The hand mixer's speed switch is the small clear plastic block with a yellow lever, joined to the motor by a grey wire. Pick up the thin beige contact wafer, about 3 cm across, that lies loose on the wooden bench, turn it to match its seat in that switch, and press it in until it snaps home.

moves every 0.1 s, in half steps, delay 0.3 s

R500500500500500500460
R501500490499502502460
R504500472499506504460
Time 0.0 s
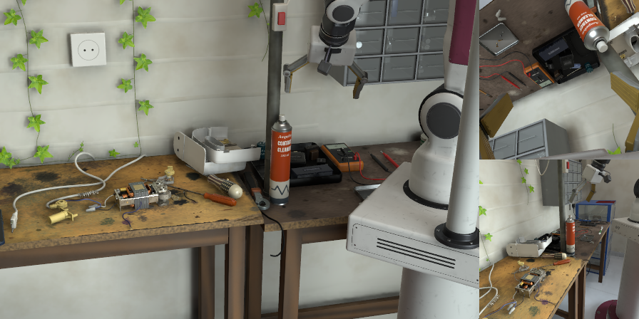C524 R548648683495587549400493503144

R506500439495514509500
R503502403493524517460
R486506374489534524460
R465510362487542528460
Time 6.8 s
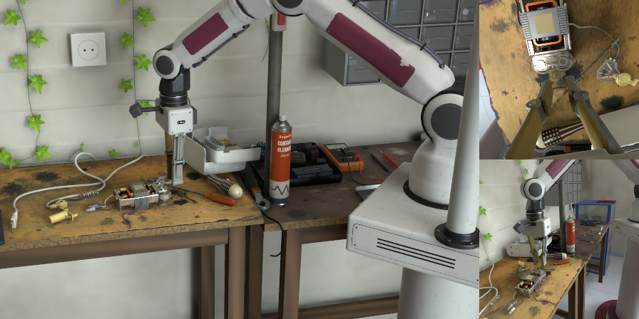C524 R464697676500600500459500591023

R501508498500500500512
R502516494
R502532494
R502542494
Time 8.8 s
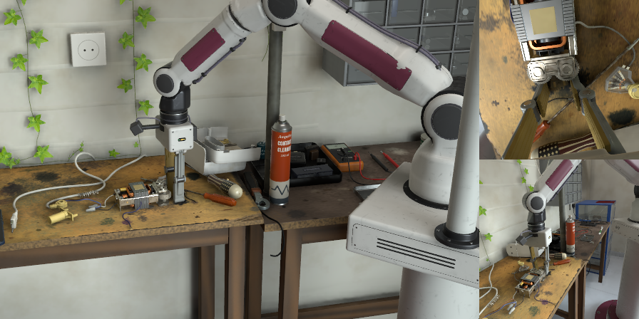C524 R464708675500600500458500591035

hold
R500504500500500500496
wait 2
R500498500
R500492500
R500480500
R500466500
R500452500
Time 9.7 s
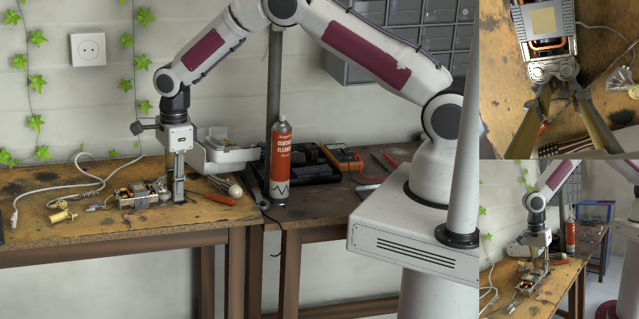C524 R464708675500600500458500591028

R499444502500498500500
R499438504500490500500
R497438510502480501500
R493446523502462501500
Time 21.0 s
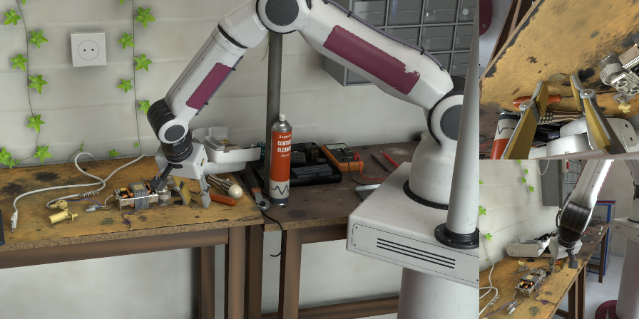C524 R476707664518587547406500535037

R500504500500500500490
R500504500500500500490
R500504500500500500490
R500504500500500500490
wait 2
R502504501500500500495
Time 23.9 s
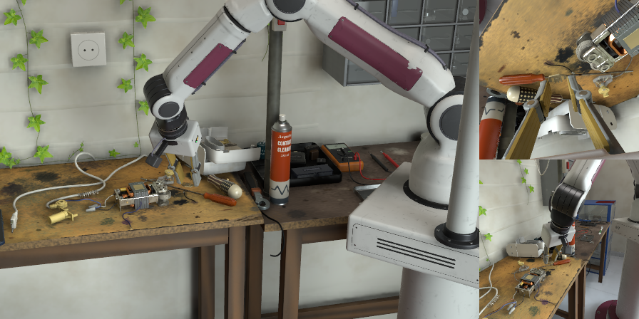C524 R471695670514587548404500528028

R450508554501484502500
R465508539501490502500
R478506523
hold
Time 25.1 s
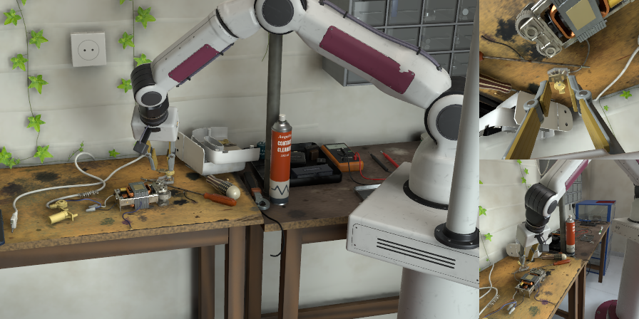C524 R456695687504587550400500509028

R503534537
R503534524500498500500
R502532515
R500524508
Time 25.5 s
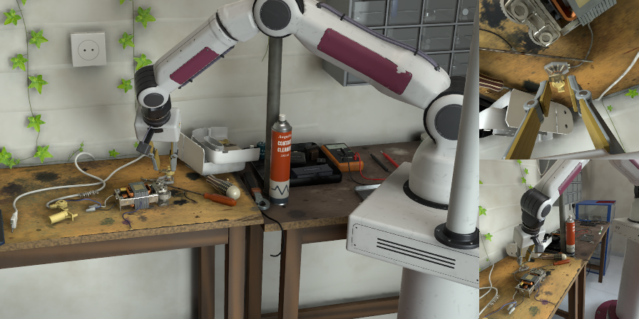C524 R456699694504587550400500509028

R501520504
R500514500
hold
R500506500
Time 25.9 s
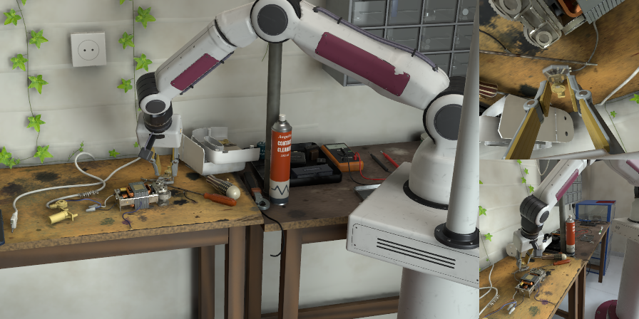C524 R457703697504587550400500508028

R500502500
hold
hold
R500500500500500500510
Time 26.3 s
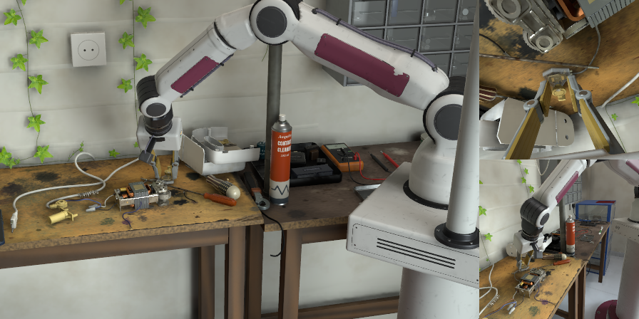C524 R457705697504587550400500508028

R500500500500500500507
hold
hold
hold
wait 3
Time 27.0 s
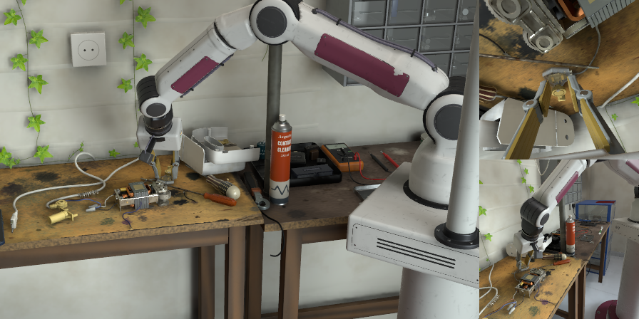C524 R457705697504587550400500508034

hold
R500496500
R500494500
R500490500
R500490500
R500492500
hold
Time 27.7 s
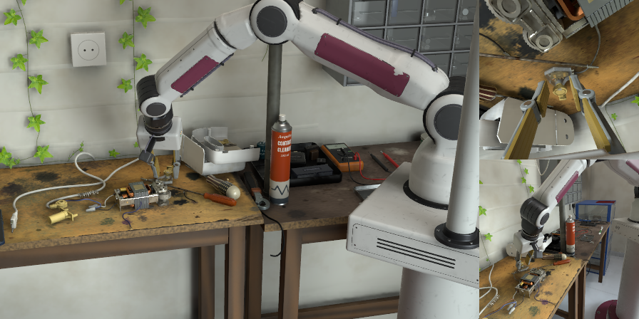C524 R457704697504587550400500508035

hold
hold
R498500499509500499465
R497500497515500498500
R495500494522500496500
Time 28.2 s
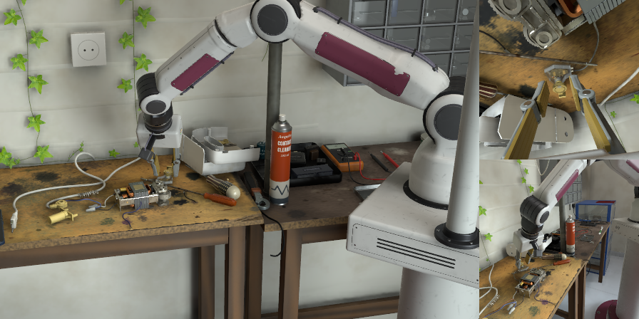C524 R457703697504587550400500508035

R495498496524500497500
R495502496520500498500
R496508499
R498514499
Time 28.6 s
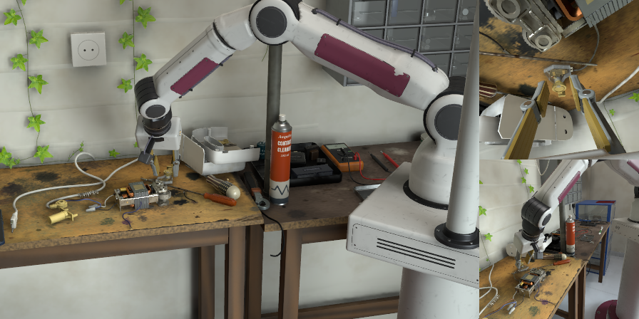C524 R456703697504584554400500508035

R498516499
R500514500
R500514500
R500516500
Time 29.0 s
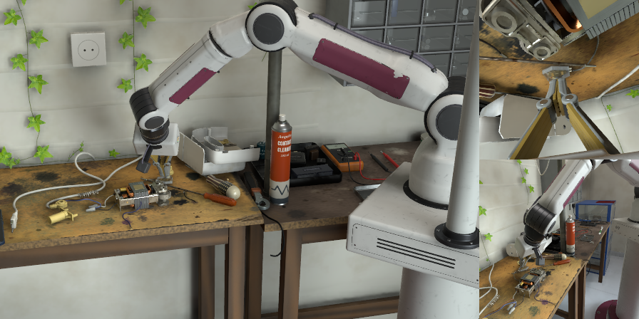C524 R456704696505579561400501508000

R500518500
R500522500
R500522500
hold
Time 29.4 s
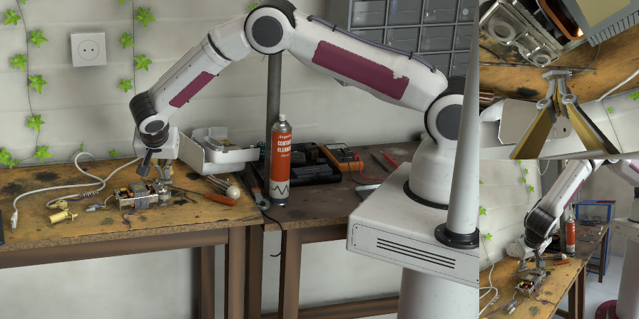C524 R456705696505579561400500508000

hold
R500514500
R500504500498500501500
R502486501
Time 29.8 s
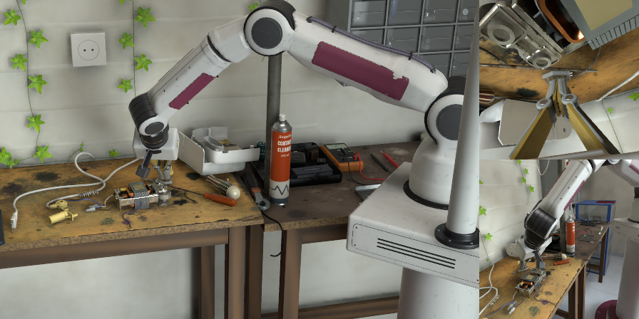C524 R456706696506578562400501508000

R502472501
R502470501
R500476500
hold
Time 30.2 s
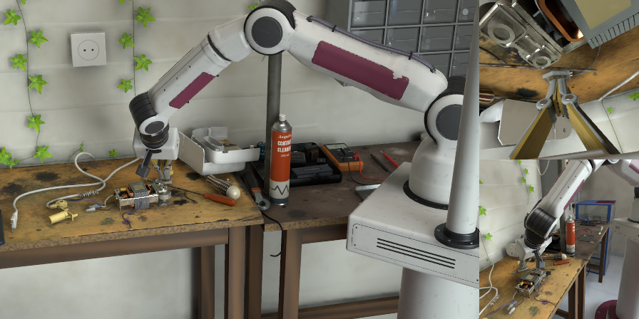C524 R456705696505579561400500508000

hold
hold
hold
R501488498496498507540
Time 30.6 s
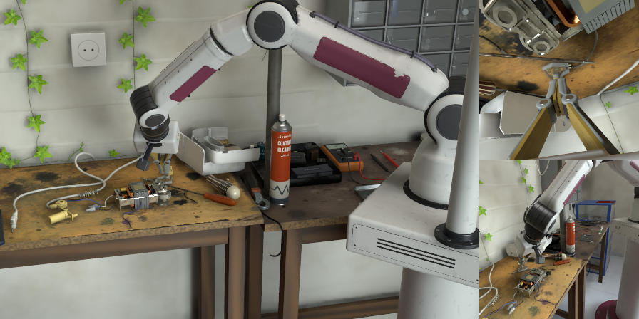C524 R456702696505579561400500508000

R499474496490496514540
R497454491480492523540
R495438484474490530540
R494430473469488534540
R494426465467488538516
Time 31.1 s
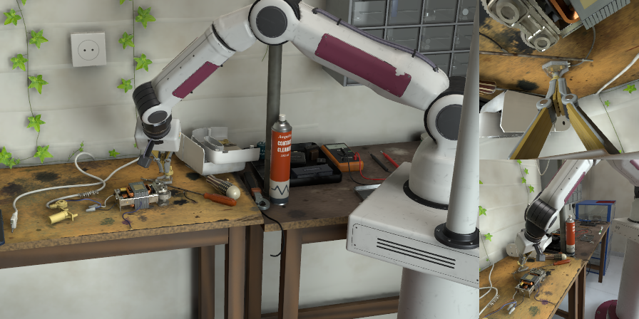C524 R456701696503580560400498508000

R493428454467488540500
R492430445467488540500
R491434434467488540500
R492440431468488536500
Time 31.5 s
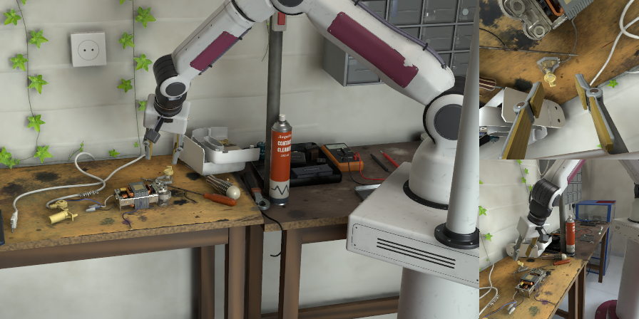C524 R455690692484587546402480503051

R493452439474490532500
R494464452480492523500
R497478470
hold
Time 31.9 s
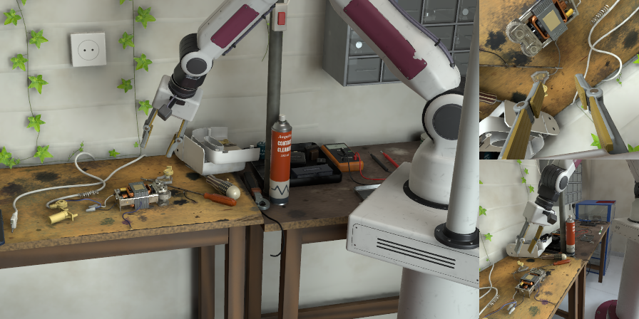C524 R454681683464588530408462502051

R500496494
hold
hold
hold
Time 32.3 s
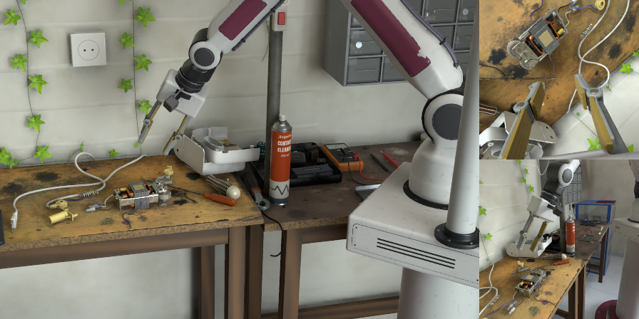C524 R453677678456587524411454502051

hold
hold
hold
hold
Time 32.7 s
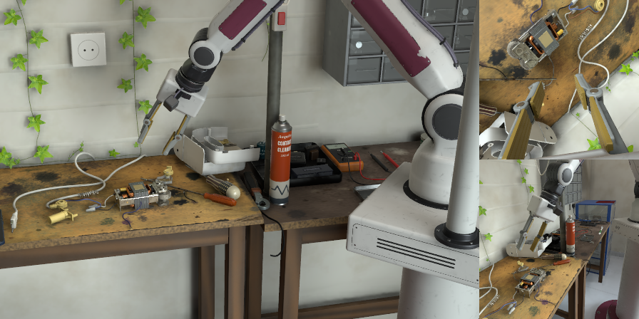C524 R453677678456587523411454502051

hold
hold
hold
hold
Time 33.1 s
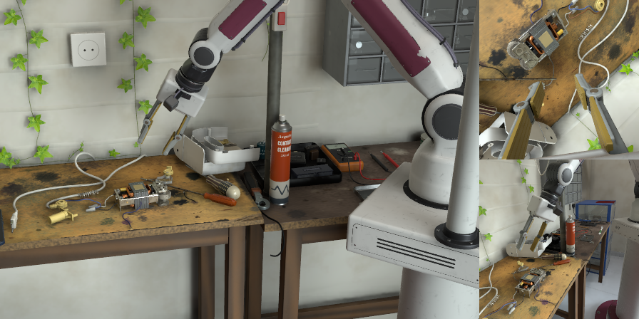C524 R453677678456587523411454502051

hold
hold
hold
hold
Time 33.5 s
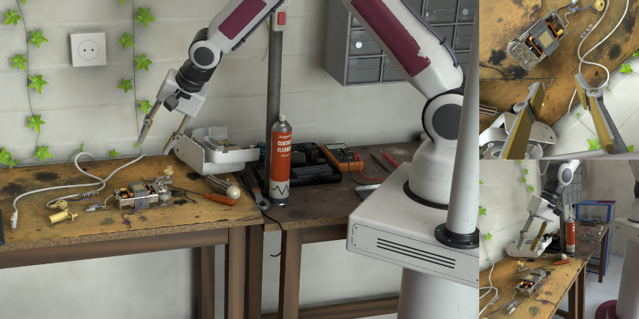C524 R453677678456587523411454502051

done
